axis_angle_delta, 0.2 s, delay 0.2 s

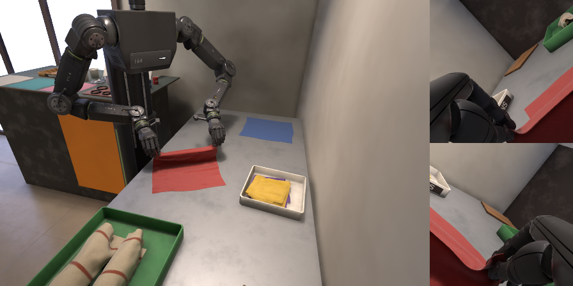R 317 -134 879, 49 -5 -87, 83 -27 49, 0, tips 13 38 105, 20 44 106, 3 39 105, -11 38 102, -23 40 92. L 428 86 886, 41 -28 -87, -73 48 -49, 0, tips 11 -35 104, 17 -40 105, 2 -38 105, -11 -38 102, -23 -40 92. Base. Camera 1061 -566 1383, -61 63 -48, 71 71 3

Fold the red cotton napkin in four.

right position: 0.8 -0.7 0.2; rotation: 0.21 0.90 -0.38 2.1; thumb: 0.2 2.5 -1.2; index: -0.4 -1.7 -0.7; middle: 0.1 -0.8 -0.4; ring: 0.0 0.0 0.0; little: 0.0 0.0 0.0
left position: 0.9 -0.3 0.2; rotation: 0.62 0.75 0.23 2.8; thumb: 0.5 -2.4 -1.2; index: -0.1 1.4 -0.6; middle: 0.2 0.7 -0.4
base: 0.0 0.0 0.0
